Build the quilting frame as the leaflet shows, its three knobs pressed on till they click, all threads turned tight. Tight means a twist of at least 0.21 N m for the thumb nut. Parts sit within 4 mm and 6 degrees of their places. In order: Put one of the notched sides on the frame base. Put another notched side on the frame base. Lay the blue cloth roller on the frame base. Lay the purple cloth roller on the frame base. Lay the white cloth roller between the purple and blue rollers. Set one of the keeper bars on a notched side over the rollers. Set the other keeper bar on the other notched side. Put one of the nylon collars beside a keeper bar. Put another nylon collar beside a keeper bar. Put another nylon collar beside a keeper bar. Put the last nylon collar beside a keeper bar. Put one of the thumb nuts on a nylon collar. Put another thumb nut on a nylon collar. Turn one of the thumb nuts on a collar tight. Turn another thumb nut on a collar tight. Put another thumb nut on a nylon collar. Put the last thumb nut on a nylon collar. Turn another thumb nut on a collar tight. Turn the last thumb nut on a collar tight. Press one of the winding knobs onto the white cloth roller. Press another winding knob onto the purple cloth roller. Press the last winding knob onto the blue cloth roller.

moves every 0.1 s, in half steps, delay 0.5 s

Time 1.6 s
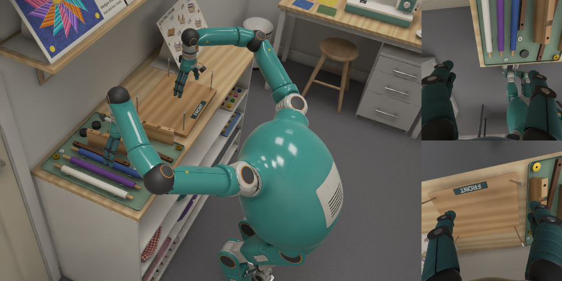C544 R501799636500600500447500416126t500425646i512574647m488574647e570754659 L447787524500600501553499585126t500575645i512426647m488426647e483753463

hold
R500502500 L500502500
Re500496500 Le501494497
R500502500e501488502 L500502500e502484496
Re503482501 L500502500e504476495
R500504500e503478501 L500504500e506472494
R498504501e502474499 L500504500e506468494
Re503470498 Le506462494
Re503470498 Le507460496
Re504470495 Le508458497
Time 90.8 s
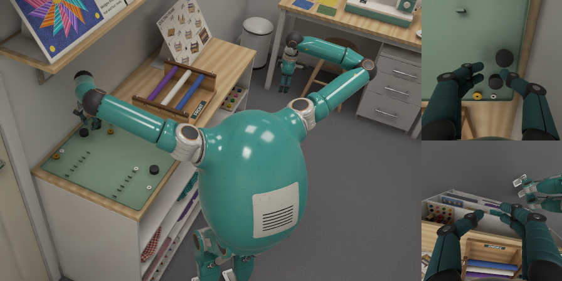C544 R610797640500600500484500401028t500477645i512522647m488522647e676747606 L403834612500600499414501550027t500523645i512478646m488478646e426750547

hold
hold
hold
hold
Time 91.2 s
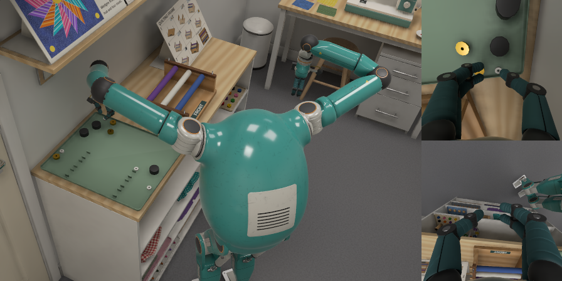C544 R621797637500600500476500403028t500477645i512522647m488522647e684747597 L412834627500600500418500558027t500523645i512478646m488478646e430750559

hold
hold
hold
L502510503
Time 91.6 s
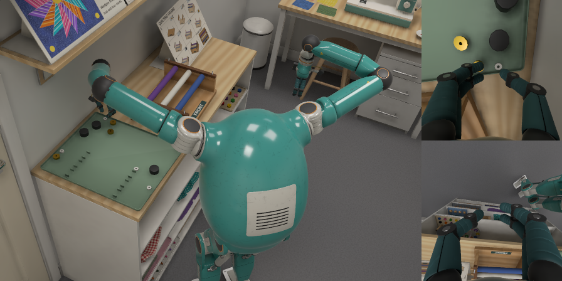C544 R621797637500600500476500403028t500477645i512522647m488522647e684748597 L412834627500600500418500558027t500523645i512478646m488478646e430750559

L504520507
L504526507
L503524505
L503522505
L501520502
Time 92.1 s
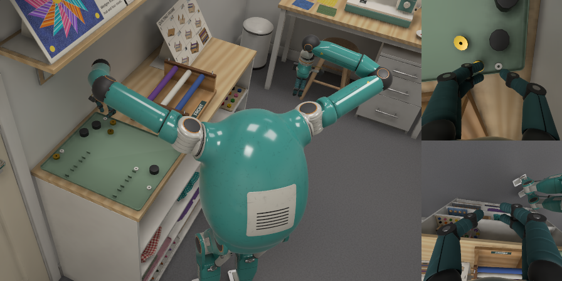C544 R621797637500600500476500403028t500477645i512522647m488522647e684747597 L413834627500600500418500558027t500523645i512478646m488478646e430750560

L502516499
L505510497
L512506489
L520504484
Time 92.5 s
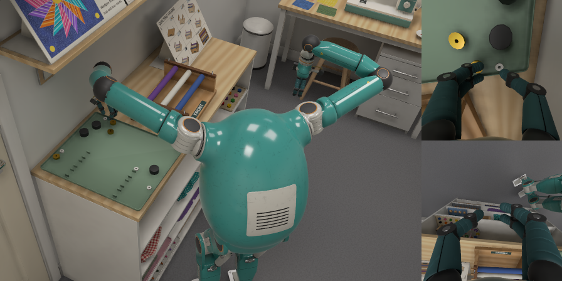C544 R622797637500600500476500403028t500477645i512522647m488522647e684748597 L414839629500600500418500558027t500523645i512478646m488478646e430753562

L525504481i500497501m500497501
L527504479
L529504478m500496502
L527502479i500496502
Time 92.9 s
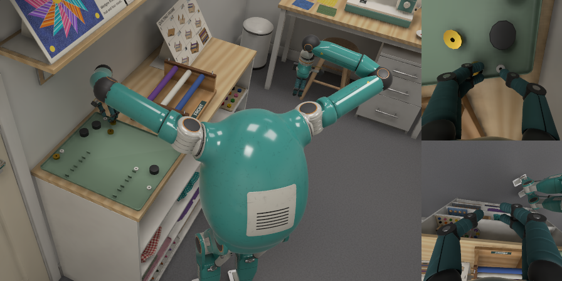C544 R622797637500600500476500403028t500477645i512522647m488522647e684747597 L414842628500600500418500558026t500523645i512480646m488480646e430753562

L517498486i500495502m500495502
L507490493
L502474499
L500464500i500501500m500500499
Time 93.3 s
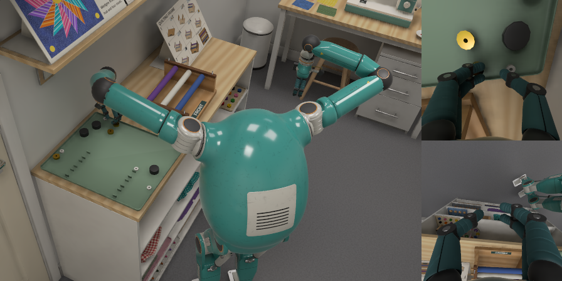C544 R622797637500600500476500403028t500477645i512522647m488522647e684748597 L420842625500600500418500558025t500523645i512480646m488480646e429751558

L500476500i500502499m500502499
L500492500
hold
hold
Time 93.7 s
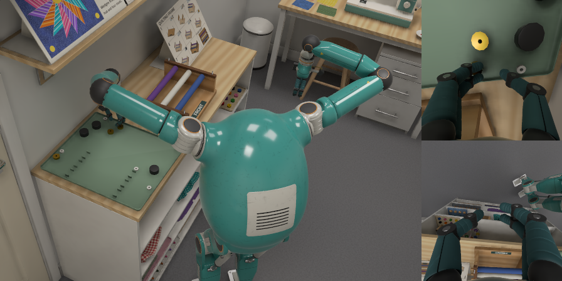C544 R622797637500600500476500403028t500477645i512522647m488522647e684748597 L423841622500600500419500558030t500523645i512476647m488476647e429749555

L482500483497504502500t500495500i500505500m500505500
L464500464491506504500
L446500447486506504500t500495500i500505500m500505500
L436498437484508506500t500495500i500505500m500505500
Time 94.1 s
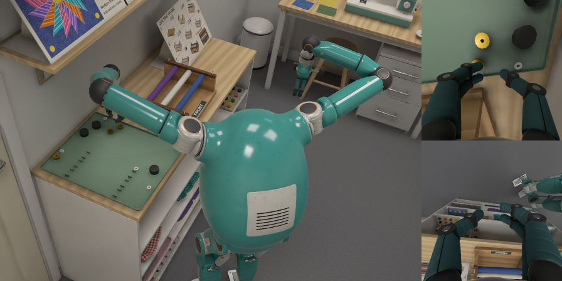C544 R622797637500600500476500403028t500477645i512522647m488522647e684748597 L423836622500600500418500558028t500523645i512478647m488478647e428748554

L431498433484508508500t500497499i500502499m500502499
L430500431484508508500t500489496i500508497m500508497
L430500431484510508500t500497499i500502499m500502499
L430500431482510509500t500492497i500506498m500506498
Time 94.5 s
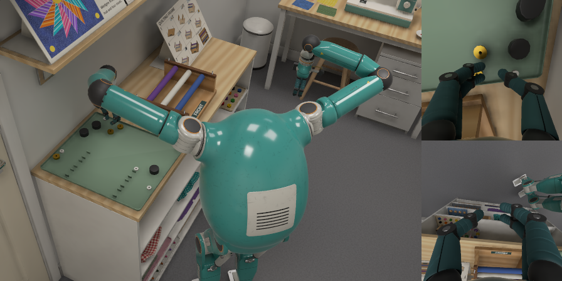C544 R622797637500600500476500403028t500477645i512522647m488522647e684748597 L416836615498600494420502561019t500518645i512482647m488482647e427749551

L430500431482508509500t500505502i500498502m500498502
L430498431484508508500t500499500i500501500m500501500
L433498432484510508500t500506503i500497502m500497502
L435500435485510510500
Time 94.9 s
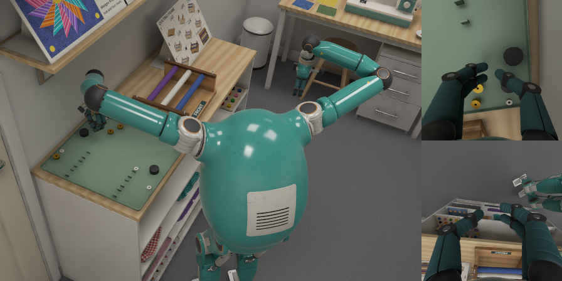C544 R622797637500600500476500403028t500477645i512522647m488522647e684748597 L400836600492598482424505565006t500511643i512488645m488488645e425750544

L447500446487506509500
L463500462490504507500
L479498480
hold
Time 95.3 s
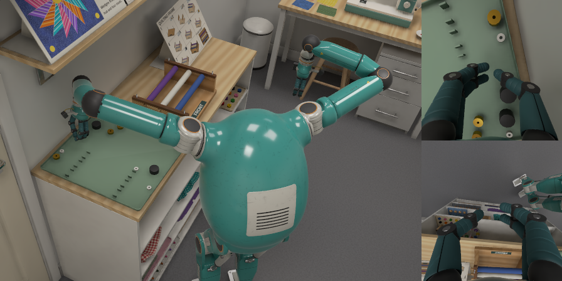C544 R622797637500600500476500403028t500477645i512522647m488522647e684748597 L385836585484594471429509569007t500512644i512488646m488488646e424751539

hold
hold
hold
L501512502
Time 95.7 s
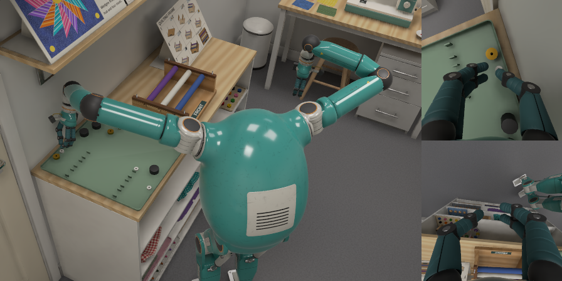C544 R622797637500600500476500403028t500477645i512522647m488522647e684748597 L377836576479591465431511571012t500515646i512486647m488486647e424752537

L501524502
L500528500
L500526500
L502524499
L502522499
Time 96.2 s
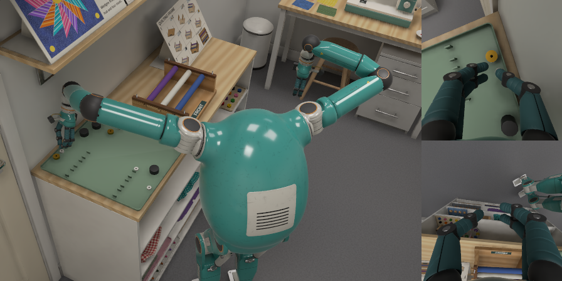C544 R622797637500600500476500403028t500477645i512522647m488522647e684747597 L377836576479591465431511571012t500515646i512486647m488486647e424753537

L502518499
L504512495
L511508491
L517506482
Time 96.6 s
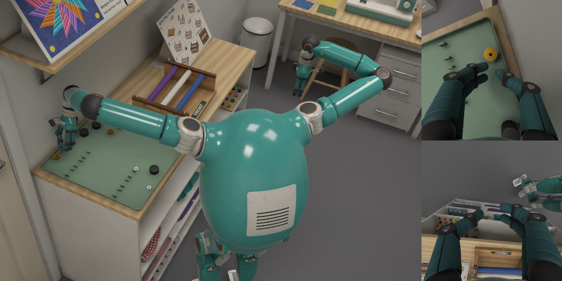C544 R622797637500600500476500403028t500477645i512522647m488522647e684748597 L377842576479591465431511571012t500515646i512486647m488486647e424754540

L522506476e497500466
L524506472e497500463
L523506470e498500465
L523504473t500501500
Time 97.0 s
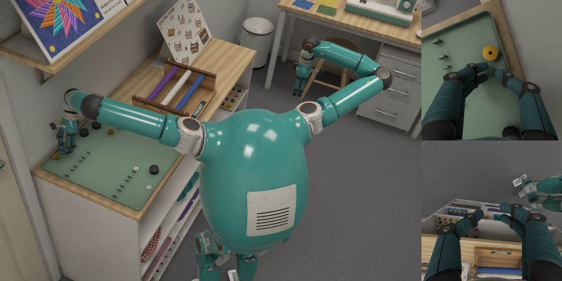C544 R622797637500600500476500403028t500477645i512522647m488522647e684747597 L377844575478591466431510571012t500515645i512486647m488486647e424755539

L514500481
L504492492
L501476497
L502464499
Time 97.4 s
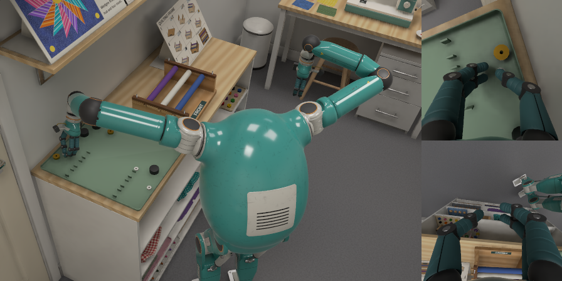C544 R622797637500600500476500403028t500477645i512522647m488522647e684748597 L382844571478591466431510571012t500515645i512486647m488486647e423754532

L500474500
hold
hold
hold
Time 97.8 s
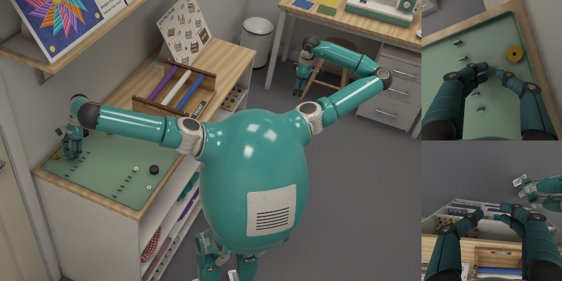C544 R621797637500600500476500403028t500477645i512522647m488522647e684748597 L384843568478591465431510571012t500516645i512486647m488486647e423754528

hold
Lt500508503i500491503m500491503
Lt500523505i500473505m500473505
Lt500548503i500458503m500458503
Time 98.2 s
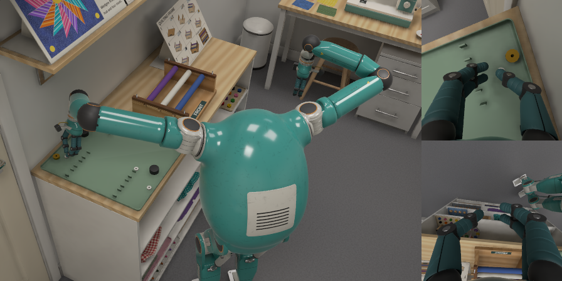C544 R622797637500600500476500403028t500477645i512522647m488522647e684748597 L384839568479591465431511571012t500516645i512486647m488486647e423753526

Lt500551498i500449497m500451498
Lt500539495i500462495m500462495
Lt500519495
Lt500507497
Li500497499
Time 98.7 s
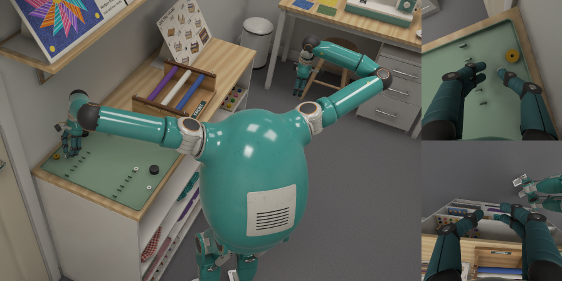C544 R622797637500600500476500403028t500477645i512522647m488522647e684748597 L384839568479591465431511571040t500529649i512472651m488471651e423753526

L500500500502500499500t500497500i500503500m500503500
L497502502512504492500t500488500i500511500m500511500
L489502505522506486500t500488500i500511500m500511500
L484504506532508479500t500489499i500510499m500510499
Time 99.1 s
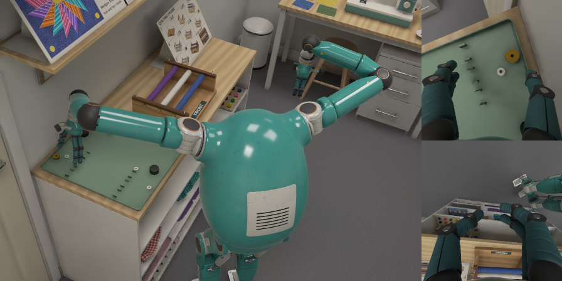C544 R622797637500600500476500403028t500477645i512522647m488522647e684748597 L384839568479591465431511571126t500574646i512428647m488428647e423753526

L482506509537510473500t500493499i500510499m500510499
L484504508534508475500t500494500i500511500m500511500
L487502506527506482500t500495500i500512500m500512500
L492500503513504491500t500494500i500512499m500512499
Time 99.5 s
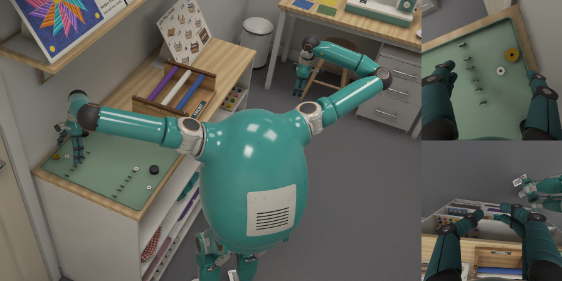C544 R622797637500600500476500403028t500477645i512522647m488522647e684748597 L384839568482594471432509573117t500567646i512434647m488434647e424753523

Lt500493500i500512495m500512495
L500500500502500499500t500492500i500512489m500512489
Lt500492500i500513485m500513485
Lt500491496i500511488m500511488
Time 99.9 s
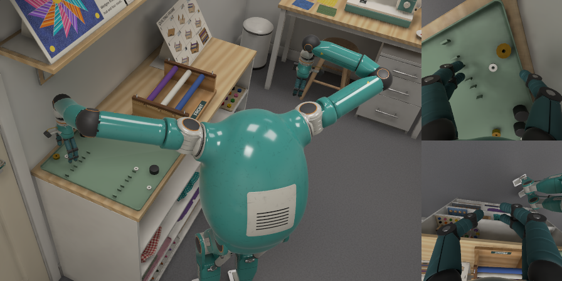C544 R622797637500600500476500403028t500477645i512522647m488522647e684748597 L381840571498600496438502578094t500558645i512446647m488446647e424753518

Lt500491493i500511494m500511494
Lt500491489i500510498m500510498
Lt500488487
Lt500489490i500505500m500505500
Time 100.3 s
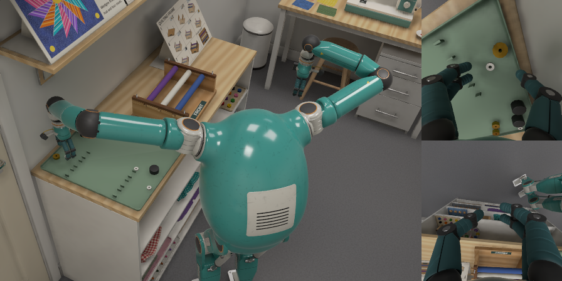C544 R622797637500600500476500403028t500477645i512522647m488522647e684748597 L380840571500600500439500579070t500550646i512462640m488462640e424753518

Lt500491495i500505500m500505500
Lt500494498i500503500m500503500
Lt500495500
Lt500492500i500501500
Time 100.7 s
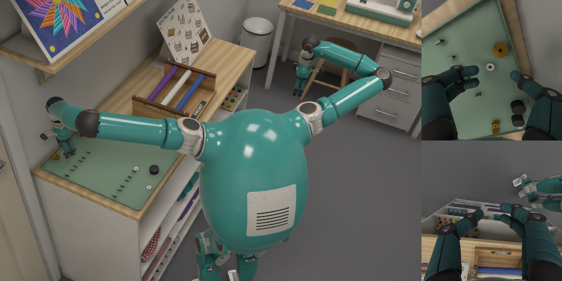C544 R622797637500600500476500403028t500477645i512522647m488522647e684748597 L380840571500600500439500579045t500538637i512475631m488475631e424753518

Lt500495499i500502499m500502499
Lt500496500i500501500m500501500
Lt500497499i500504499m500504499
Lt500500501i500499500m500499500
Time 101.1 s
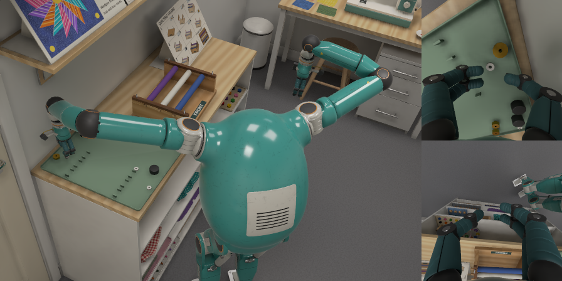C544 R622797637500600500476500403028t500477645i512522647m488522647e684748597 L380840571500600500439500579030t500527629i512480631m488480631e424753518

Lt500499500m500499500
hold
hold
L502516499
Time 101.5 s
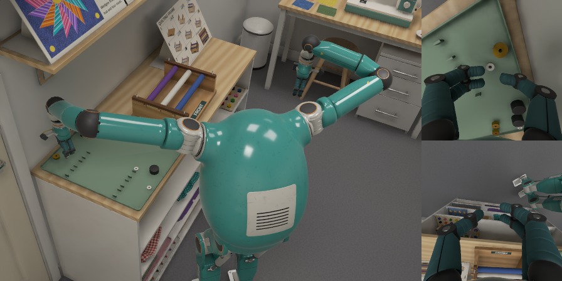C544 R622797637500600500476500403028t500477645i512522647m488522647e684748597 L380840571500600500439500579021t500520629i512483630m488483630e424753518

L503532501498500501500
L502536499
L500532500
L499530498
L500528500
L500518500
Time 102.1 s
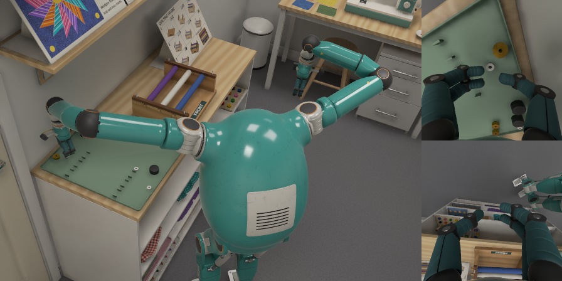C544 R622797637500600500476500403028t500477645i512522647m488522647e684748597 L380842571500600500439500579022t500520629i512481630m488481630e424754519

hold
Lt500501501i500500501m500500501
hold
Lt500497501i500503501m500503501
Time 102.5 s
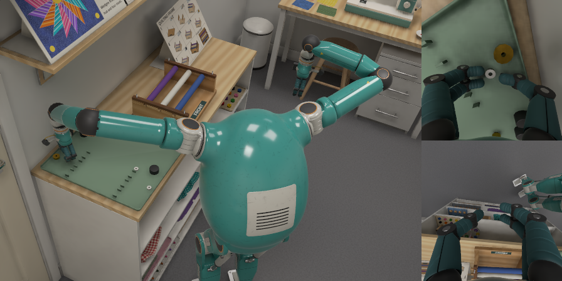C544 R622797637500600500476500403028t500477645i512522647m488522647e684748597 L380850571500600499439500579022t500520629i512481630m488481630e423755523

Lt500496501i500504501m500504501
Li500504501m500504501
Lt500497501i500505501m500504501
Lt500497501i500505501m500504501
Lm500504501
Lt500497500i500505500m500505500
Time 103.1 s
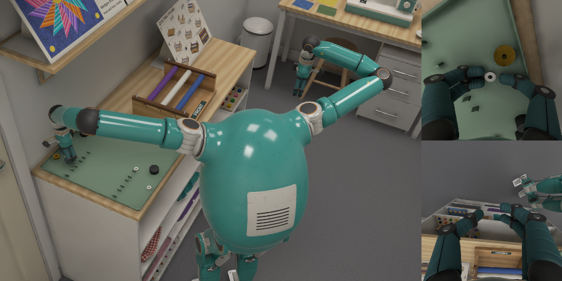C544 R622798637500600500476500403028t500477645i512522647m488522647e684748597 L380850571500600500439500579019t500519629i512482630m488482630e423755523

Lt500502500i500505500m500502500
Lt500500499i500501499m500500499
Lt500498499i500501499m500501499
Lt500497499
